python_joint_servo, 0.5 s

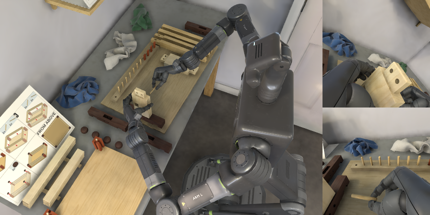R joints 72 74 -98 123 15 -35 129, 464 -226 86, 28 63 -73, 91 -41 0, 0, tips 16 38 124, 17 55 126, 6 45 63, -10 43 56, -22 42 51. L joints 47 28 -56 95 86 -27 45, 492 -77 159, -25 -93 -28, -97 26 0, 92, tips 15 7 124, 21 -100 125, 4 -100 125, -12 -101 122, -28 -101 104. Torso joints 288. Base. Camera 183 617 1223, 16 -53 -83, -97 -25 -3
right.servo_j([1.257, 1.283, -1.707, 2.150, 0.254, -0.611, 2.253])
right.gripper.move(0.000)
right.move_thumb(0.016, 0.038, 0.124)
right.move_index(0.017, 0.055, 0.126)
right.move_middle(0.006, 0.045, 0.063)
right.move_ring(-0.010, 0.043, 0.056)
right.move_little(-0.022, 0.042, 0.051)
left.servo_j([0.820, 0.484, -0.982, 1.650, 1.503, -0.469, 0.777])
left.gripper.move(0.092)
left.move_thumb(0.015, 0.007, 0.124)
left.move_index(0.021, -0.100, 0.125)
left.move_middle(0.004, -0.100, 0.125)
left.move_ring(-0.012, -0.101, 0.122)
left.move_little(-0.028, -0.101, 0.104)
torso.move(0.288)
base.move(0.000, 0.000, 0.000)

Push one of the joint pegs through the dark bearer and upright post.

right.move_thumb(0.018, 0.047, 0.121)
right.move_index(0.018, 0.046, 0.123)
right.move_ring(-0.010, 0.042, 0.057)
left.servo_j([0.822, 0.483, -0.983, 1.650, 1.499, -0.468, 0.782])
left.gripper.move(0.080)
left.move_thumb(0.015, 0.001, 0.124)
left.move_index(0.021, -0.094, 0.125)
left.move_middle(0.004, -0.094, 0.125)
left.move_ring(-0.012, -0.094, 0.122)
left.move_little(-0.028, -0.096, 0.107)
